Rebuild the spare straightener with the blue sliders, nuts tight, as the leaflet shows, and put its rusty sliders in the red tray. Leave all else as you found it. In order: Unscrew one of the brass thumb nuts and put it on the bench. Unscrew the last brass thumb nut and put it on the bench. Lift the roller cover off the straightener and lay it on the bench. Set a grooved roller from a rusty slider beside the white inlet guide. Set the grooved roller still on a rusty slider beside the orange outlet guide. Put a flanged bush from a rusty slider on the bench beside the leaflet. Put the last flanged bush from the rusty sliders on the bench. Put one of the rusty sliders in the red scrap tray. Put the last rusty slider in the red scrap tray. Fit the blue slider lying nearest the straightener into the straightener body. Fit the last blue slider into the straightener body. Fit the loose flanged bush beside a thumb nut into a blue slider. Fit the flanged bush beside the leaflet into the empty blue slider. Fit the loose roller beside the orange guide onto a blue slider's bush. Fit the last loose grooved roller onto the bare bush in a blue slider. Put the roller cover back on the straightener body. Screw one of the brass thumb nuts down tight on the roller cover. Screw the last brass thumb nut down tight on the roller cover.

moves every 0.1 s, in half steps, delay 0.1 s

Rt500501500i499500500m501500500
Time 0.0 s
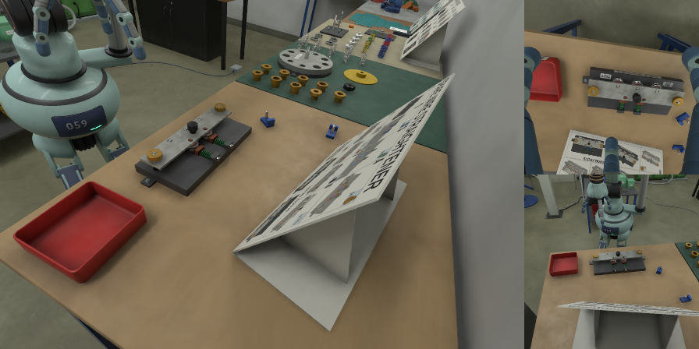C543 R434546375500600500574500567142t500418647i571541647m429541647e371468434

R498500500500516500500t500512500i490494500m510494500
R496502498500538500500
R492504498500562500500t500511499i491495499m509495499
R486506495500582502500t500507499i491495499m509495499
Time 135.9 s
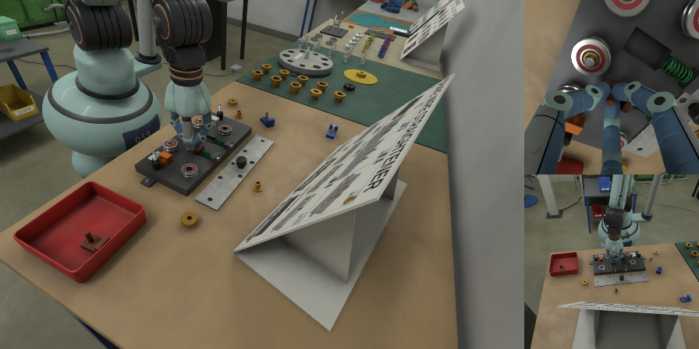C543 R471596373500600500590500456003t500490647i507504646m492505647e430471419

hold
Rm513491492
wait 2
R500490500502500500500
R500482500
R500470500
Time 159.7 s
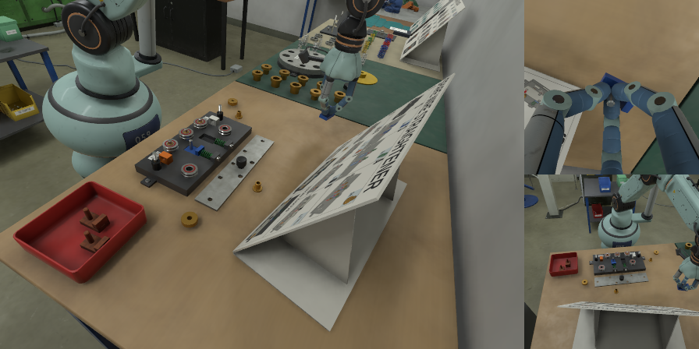C543 R551582406501600499569500572002t500490646i507504646m492505646e469493422

R417498477502538502500
R417498479502538502500
R417500479500538502500
R417500479500538502500i486490490m514490490
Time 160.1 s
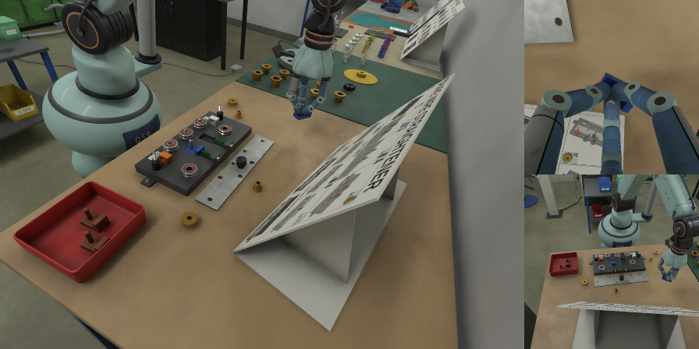C543 R533581401501600500587499549002t500490646i507504646m492505646e456483421

R419500479500538500500
R419498479500536500500
R417498479500536502500
R417500477500538502500
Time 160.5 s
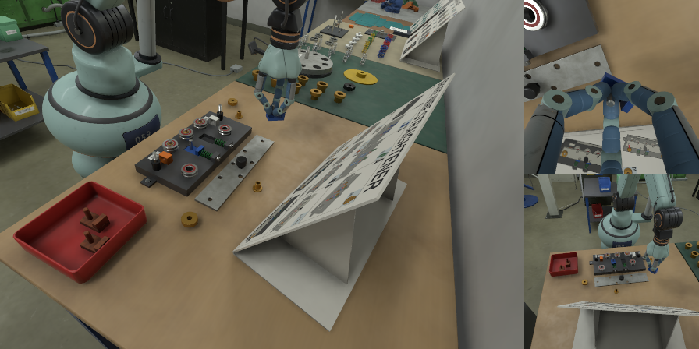C543 R515582396501600500597499522002t500490646i507504646m492504646e443475422

R419500477500538502500
R419500479500538502500
R419500479500538502500
R419502479500538500500
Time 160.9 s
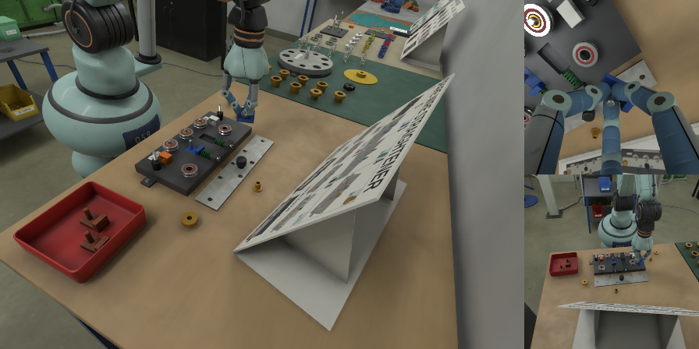C543 R497582391501600500600499493002t500490646i507504646m492504646e431470424

R425510481500536500500
R435518484500536502500
R457528487500532502500
R476534493500524502500
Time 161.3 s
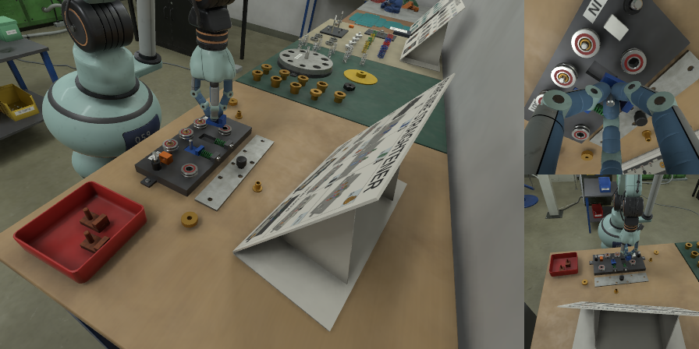C543 R480584387501600500594499465002t500490646i507504646m492504646e423468427

R492532498500512502500
R498526500
R500518500
R500510500
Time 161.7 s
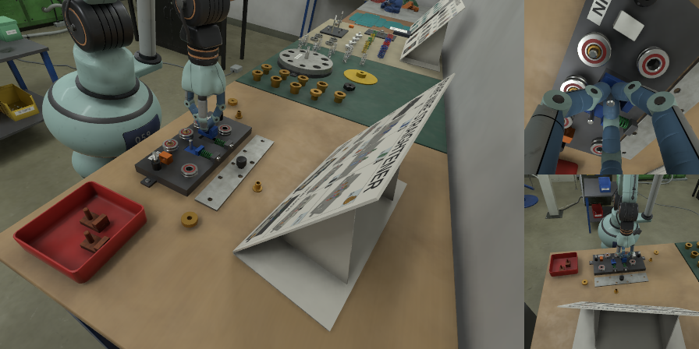C543 R477591386500600500589500455002t500490646i507504646m492504646e426469425

hold
hold
R500500500
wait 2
R500500500
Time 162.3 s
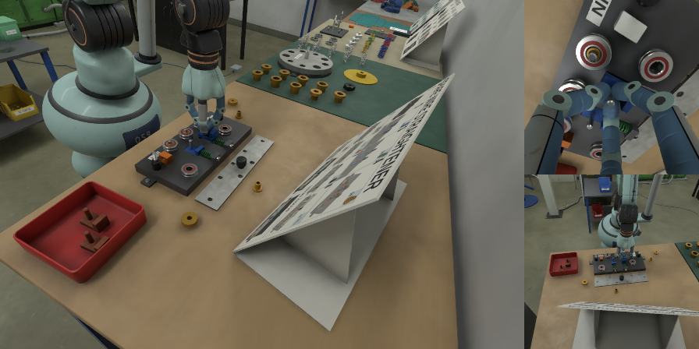C543 R477592386500600500589500455002t500490646i507504646m492504646e427469424

R502502500498502500500
R502504500
R500506500
R500508498
R502508498
